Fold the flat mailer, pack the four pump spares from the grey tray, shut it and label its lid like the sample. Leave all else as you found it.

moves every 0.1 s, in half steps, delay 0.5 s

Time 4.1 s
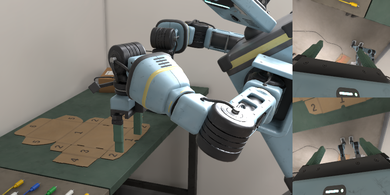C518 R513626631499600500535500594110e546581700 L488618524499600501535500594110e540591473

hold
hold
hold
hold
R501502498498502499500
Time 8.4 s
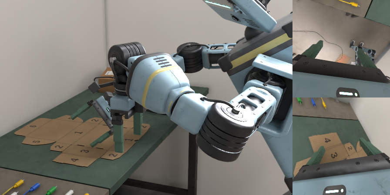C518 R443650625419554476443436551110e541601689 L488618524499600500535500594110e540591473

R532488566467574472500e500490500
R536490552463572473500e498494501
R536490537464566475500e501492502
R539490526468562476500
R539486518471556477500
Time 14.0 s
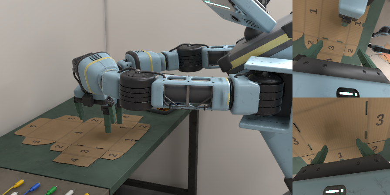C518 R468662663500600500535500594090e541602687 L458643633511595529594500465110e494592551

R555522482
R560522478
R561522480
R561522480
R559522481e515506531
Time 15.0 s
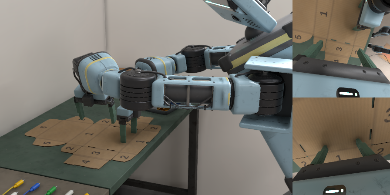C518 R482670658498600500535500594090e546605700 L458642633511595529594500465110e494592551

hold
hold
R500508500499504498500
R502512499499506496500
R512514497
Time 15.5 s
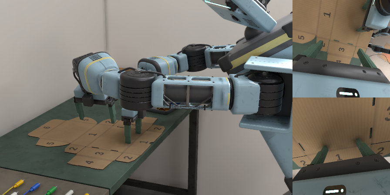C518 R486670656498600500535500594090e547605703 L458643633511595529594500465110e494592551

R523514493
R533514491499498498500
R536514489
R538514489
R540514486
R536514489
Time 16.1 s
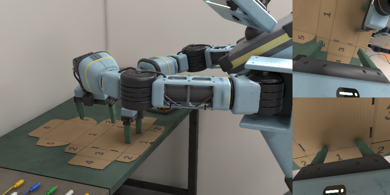C518 R486670656499600500537500593090e547605703 L458642633511595529594500465110e494592552

R533514491499498498500
R523514493e501498504
hold
hold
hold
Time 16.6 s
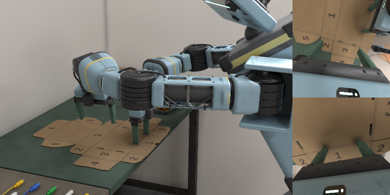C518 R493670653499600500536500593090e549606707 L458642633511595529594500465110e494592552

R529478494505500511460 L507524540500502500495
R552446487512500526460 L514548577
R563446486517502543460 L522556591500504500500
R570474482521502552460 L518550584
R576502476523502558460 L516558568
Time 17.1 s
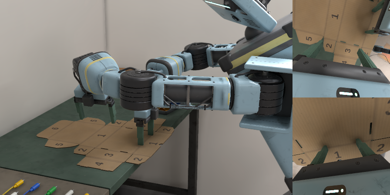C518 R498670652499600500536500593090e550604708 L458642633511595529594500465110e494592552

R575520472524502560460 L511568553e520530561
R544538481516500547500 L508570533500502500500e519530544
R503550495508500529500 L506564519
R476550509503502512500 L503550510
R470542513501500504500e504518499 L502536508
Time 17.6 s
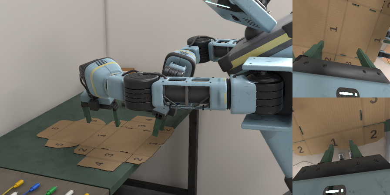C518 R508662649476597510537499593049e553598713 L461651647512595529593500463105e497598568

R478524509e502504501 L503522503
hold
hold
hold
hold
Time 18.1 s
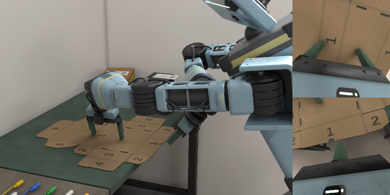C518 R518671645441577524538500592000e549606706 L464669658512595529593500462104e501606579

hold
R496502501
hold
R497502503
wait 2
R491502505
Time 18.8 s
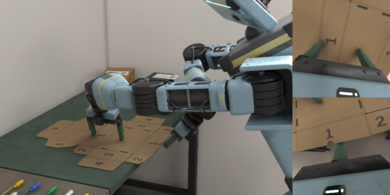C518 R515674646440576524538500593000e549607706 L464669658511595529593500462105e502607580

R483500507
R485486506499500498500
R485468506499500496500
R484454509495502489500
R477448513493502483500e509452524
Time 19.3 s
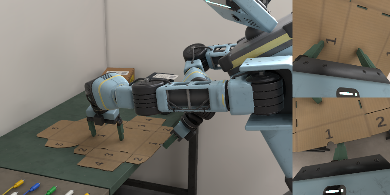C518 R515674647440576524538500593000e549607706 L464669658511595529593500462105e501607580

R465450516493500481500
R454456520493500483500 L504522501
R444468522494500485500
R440482524494500487500
R438496524e500488500
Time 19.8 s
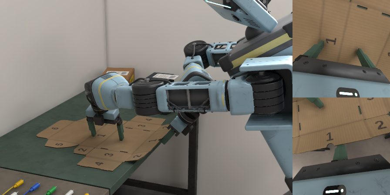C518 R513671648443579523537500593000e550603709 L464669658511595529593500463105e502607580

R442508523499500498500e496498495
R452518520e496510495
R463522517e500512500
R492506515500500500500
R525486516499502498500
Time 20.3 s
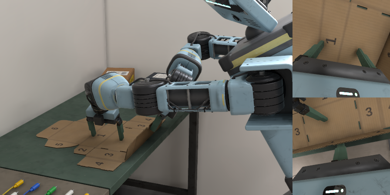C518 R502660652457589517538500593000e553595713 L464669659511595529593500463105e502607580

R556484528498502494500
R576494540498500492500
R580512562497500490500e559494568
R575524578497500490500
R554526593
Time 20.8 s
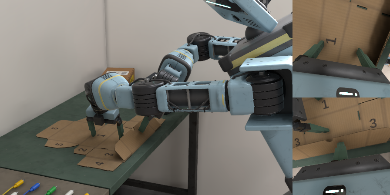C518 R493662656458589517537500593000e553596713 L464669659511595529593500463105e502607580

R533526592499500496500
R513516561
R502508522
hold
R498502501
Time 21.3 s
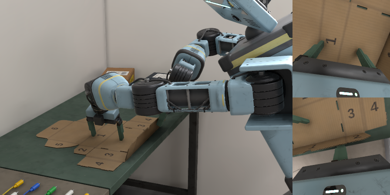C518 R512662669464592514538500593000e566594728 L464669659511595529593500463105e502607580

R495500504501500502500
R472492512503500512500e501490502
R449482519504498520500
R441478513498496513500
R442480500492496502500
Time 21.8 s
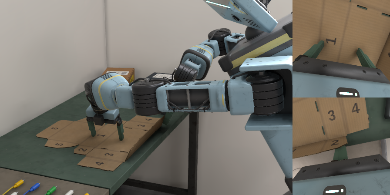C518 R517665682465593514537500593000e577596736 L464669659511595529593500463105e502607580

R447484484488494495500
R454486470484494496500
R462492461484494496500e474494481
R471498456484494496500
R480502452484494496500
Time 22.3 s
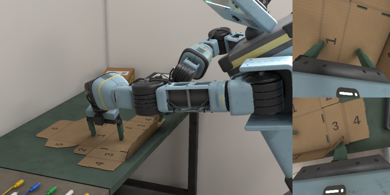C518 R509662684457589514536503593000e577595736 L464669659511595529593500463105e501607580

R492508452484496496500
R501510454487496498500
R509514460489496497500
R511512468
R510504478
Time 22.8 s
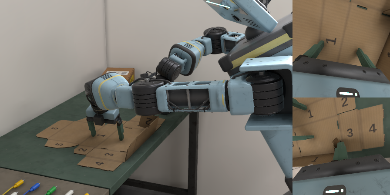C518 R498659677459591500531513594000e571594732 L464669659511595529593500463105e502607580

R503460495
R497418518499500498540e514454513
R511420553500502492540e535450527
R530450583501502483540e550466536
R526488603502502477535e549486534
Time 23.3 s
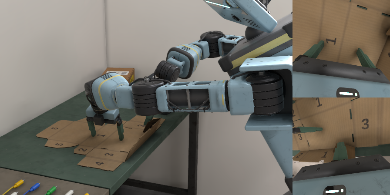C518 R498661666462592490529522593000e568597729 L464669659511595529593500463105e502607580

R508516608501502475500e533502522
R496536609501502475500e518514511
R489546605502500477500e508518506
R487558593502502479500
R489564576503502480500
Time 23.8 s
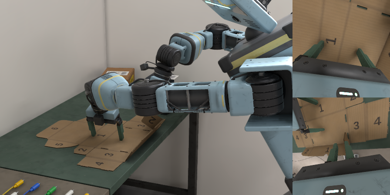C518 R502646674467594490531520593029e574589734 L464669659511595529593500463105e501607580

R489564555504500484500
R491564534503500489500
R492554515
R495540504
R498522501
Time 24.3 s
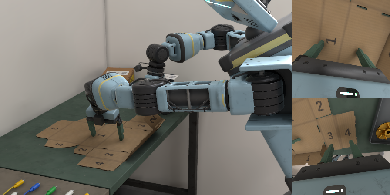C518 R503655701488599491535513593050e579592737 L464669659511595529593500463105e501607580

hold
hold
R494506487
R489506476e482496489
R489506476
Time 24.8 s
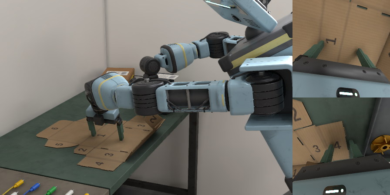C518 R501669710497600492537508593050e575599735 L464669659511595529593500463105e502607580

R492504486
R495498489
R495490489
R492478488496500501500
R491472484498500501500
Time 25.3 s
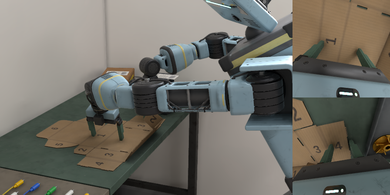C518 R500670708497600494537507593050e573599734 L464669659511595529593500463105e502607580

R490470480502498499500
R489470476508498498500
R485472471517500493500
R484478467526498490500
R484484465530498489500
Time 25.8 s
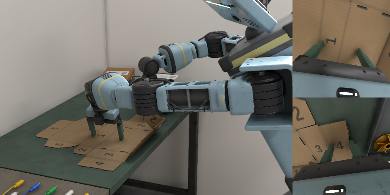C518 R500669707497600494537506593051e573597734 L464669659511595529593500463105e501607580

R483490463530498489500e443476441
R482494466528498490500e450482442
R482500468519498493500
R477506471487498506500
R471508473456498519500
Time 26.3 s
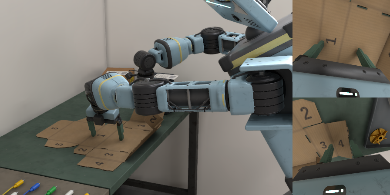C518 R499661705503600506538494592051e566592728 L464669658511595529593500463105e502607580

R467516474450498521500
R465528473461498516500
R469536473476498509500
R478536490485498506500
R489518526496498507500
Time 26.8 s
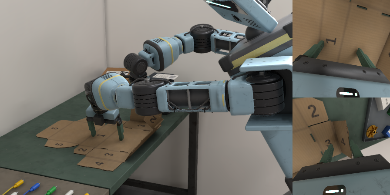C518 R496657697513595530535468588051e556588717 L463669658511595529593500463105e502607581

R494494558500500508500e527486528
R474484562501500510500
R445482547501498510500
R422512525498498513500
R412546513494498516500
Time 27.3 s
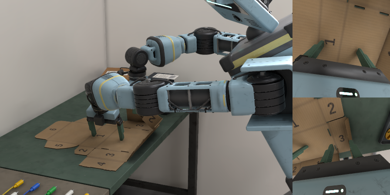C518 R490655689500600501537499593049e559592721 L464669658511595530593500463105e502607581

R436572502493498512500
R465576495494500508500
R486566494
R494548495e494518493
R498526499
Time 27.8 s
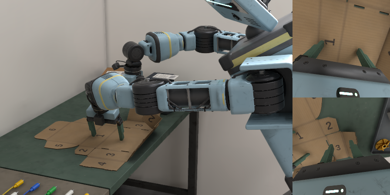C518 R480652701492600502537502593050e559591721 L464669659511595529593500464105e502606580

R498510501
hold
hold
R482504489498494499500
R471504477498488499500
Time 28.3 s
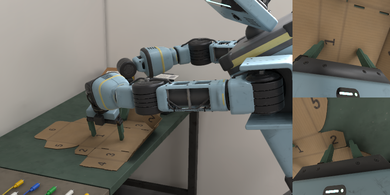C518 R472668700486599498536507593050e554601714 L464669659511595529593500464105e502606580

R475504480
R486504489501496502500
R490498493502498501500
R490490493508500500500
R490480488517502495500
R491472484525502493500
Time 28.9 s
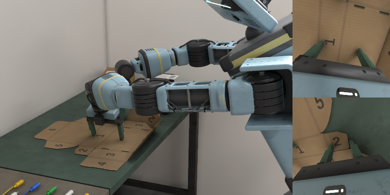C518 R469669698487599497533507594051e551602711 L464669659511595529593500464105e501607580

R488472481529502492500
R487474477529502492500
R485476471529504492500
R485482471527504492500
R488492479515500496500
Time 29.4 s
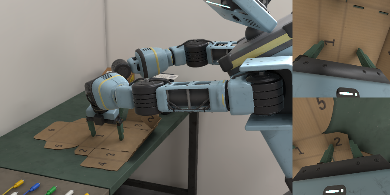C518 R468668698489599506533498594051e549601706 L463669658511595529593500464105e501607580

R493500492502498501500
R501494516486498510500
R509486537473496516509e538470608
R511502547461494522500e558482627
R512532534453492524500
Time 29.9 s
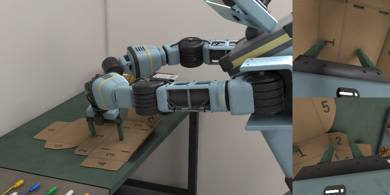C518 R466660694500594533535469589051e541597689 L463669658511595529593500464105e502607580

R506552513454492520500
R498552494463492515500
R495534489479496508500
R495512491
R491496482498500501500
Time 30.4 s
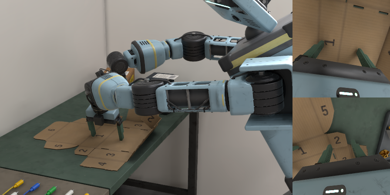C518 R468658698489597520534485593059e547593705 L463669658511595529593500464105e502607580

R488492474
R487482470498500501500
R487472470496500501495
R485470463492498502500
R482476459490496501494
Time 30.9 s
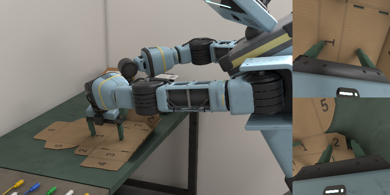C518 R468667699477597493530513595059e555601716 L463669658511595529593500464105e502607580

R479484456488496503500
R478492454487498504500
R479502450485498504500e488506481
R481514449483496505500
R483528455487496504500
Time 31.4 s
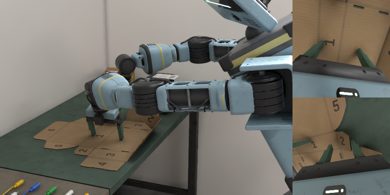C518 R466662693477597492530515594056e553599713 L463669658511595529593500464105e502607580

R486534467490498503500
R493526481494500502500
hold
R498504501
hold
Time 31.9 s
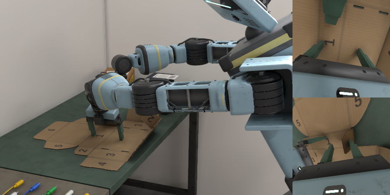C518 R460659679473594478526529592050e550601708 L463669658511595529593500464105e502607580

R499494502500498500540 L506514498500502500460
R505450511500496500540 L506474484500496500460
R512408519501492502540 L507430467502488501460
R515420516504478505534e512458528 L507418454507472504460e466448397
R512464507506464507500e507480510 L518442449507460504460
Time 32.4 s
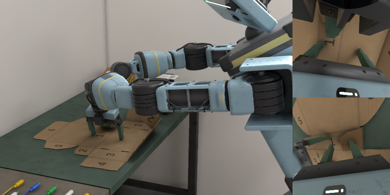C518 R459664674472592474525533591050e549604705 L463669658511595529593500464105e502607580

R507490504509456508500e501496502 L522462446507456502460
R506496500509450510500e498500499 L525464443509452504460
R507500494510440512500 L534462436512442505467
R507504488510434514500 L542462429512436505500
R505512482512432513500 L552474427512436505500e511498409
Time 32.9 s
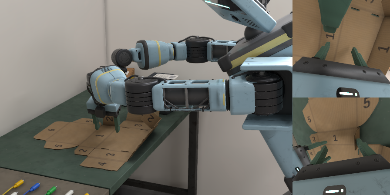C518 R461650677472592473516533593100e551598710 L465658653506595532596503473062e496600566

R502516477512432513500 L560488428512436505500e514536419
R500518473512428513500 L566500427514432504500e516562433
R500518473513426515500 L572510427514426504500e517584458
R502526472515426514500 L579524427514420506500e515584479
R500536473512434513500 L580538433515418508500
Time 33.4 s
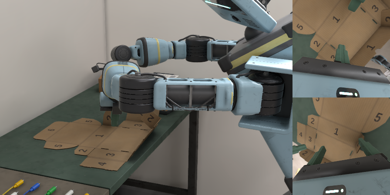C518 R463649676478592469466523591105e550598709 L472648636484591539597507523000e494591539

R499554475509450510500 L564554446512428507500
R496568478504474505500 L519570474507456504500
R495568483 L482574497502480501500
R494556487 L469562507e505520503
R496536493 L473542508e502508501
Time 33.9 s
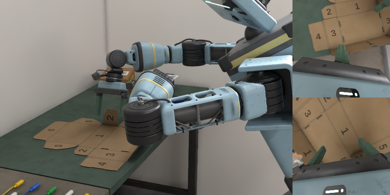C518 R463654669487594469415506552105e546600701 L490648616457585530563504578000e498606523

L485520504
hold
hold
hold
R503518497
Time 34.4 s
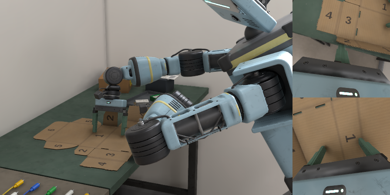C518 R462669664490595470405500531104e543608692 L494665610445582518531500595000e501619526

hold
hold
L496500501
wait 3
L474486510502500501500
L449470519504502501500
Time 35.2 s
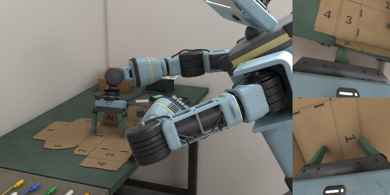C518 R462669664490595471405499531104e543608691 L492667610445582518531500595000e501619526

L448466528503502497500
L459472537504504493500
L472478546507506490500
L483484549509508487500e490486524
L497488553509508487500
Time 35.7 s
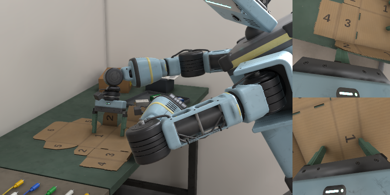C518 R462669664490595471405499531104e543608691 L488665612445581519531499595000e501619526

L505494553509508487500
L514502550509508487500
L521508542509506489500
L529514535509506489500
L531516528508504491500
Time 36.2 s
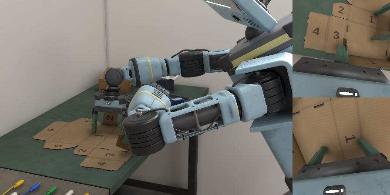C518 R462669664490595471405499531104e543608691 L481659621452584525535492593000e498615530

L526518519
L520510511
L504464501e492476502
L486418487499500498540e487448491
L473418451493500490540e492444465
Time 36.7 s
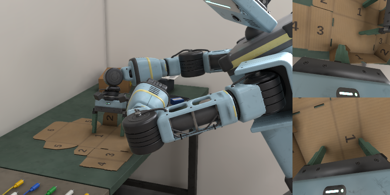C518 R462669664490595471405499531104e543608691 L487659634464586535540480589000e498617537

L468452418486498479540e502458441
L451488404482498474540
L438516410482498474540
L428536417480498475540
L426546424480496475540
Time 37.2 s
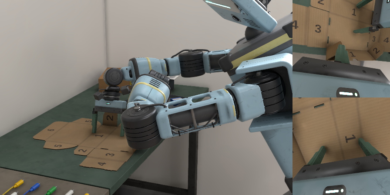C518 R462669664489595471405499531104e543608691 L488650634466587536540479589000e497613538

L433556434483496476534
L443564446483498478500
L458568464487498483500e497512518
L473564479490498488500
L487552491494500495500
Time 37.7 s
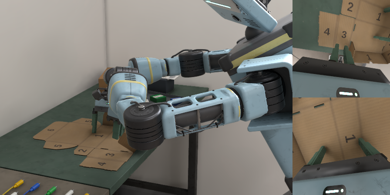C518 R462669664490595471405499531104e543608691 L475649612484596522535485593016e498608525

L496538499498500499500
L498522501
hold
hold
L500506515
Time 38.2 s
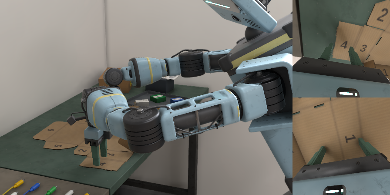C518 R462669664490595471405499531104e543608691 L462667600502600508530492595050e498611527

L501504527
L501504525
R503518497499500498500 L500502515
L501496512
L502488514
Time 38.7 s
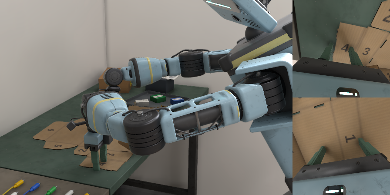C518 R462669664489595471405499531104e543608691 L461670600502600507530493595050e498613528

L503478516
L501472518
L502468522501502502500
L503468526493502504500
L506472529481502507500
